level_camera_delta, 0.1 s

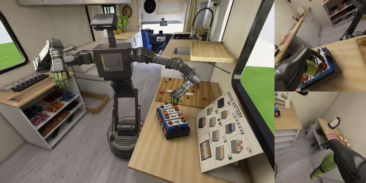R -446 343 659, -1 100 0, 33 0 -95, 96, tips 15 -12 123, 21 106 124, 4 106 125, -13 107 122, -28 104 102. L 231 592 704, 0 100 -1, 99 0 17, 3, tips 1 -33 124, 29 -59 126, 7 -44 69, -10 -42 62, -21 -40 56. Base. Camera 726, -4 56 83, 100 7 0

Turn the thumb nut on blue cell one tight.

R500500499t500500500 L500500499500500500505t501504500i498495500m500500500r500500500l500500500 B500500500
